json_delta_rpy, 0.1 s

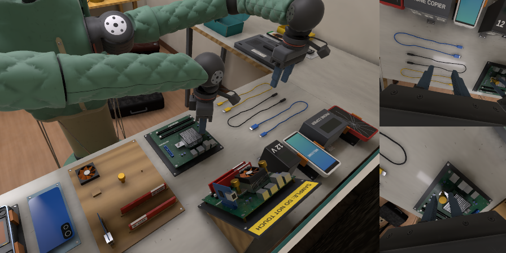R 523 418 61, 0 0 -100, 90 -44 0, 27. L 519 690 169, 0 0 -100, 22 -98 0, 44. Camera 975 165 583, -64 29 -71, 39 92 3

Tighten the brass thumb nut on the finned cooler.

{"right": {"position": {"x": 0.1, "y": -0.3, "z": -0.1}, "rotation": {"roll": -0.1, "pitch": 0.0, "yaw": 12.5}}, "left": {"position": {"x": -0.1, "y": 0.1, "z": 0.0}}}
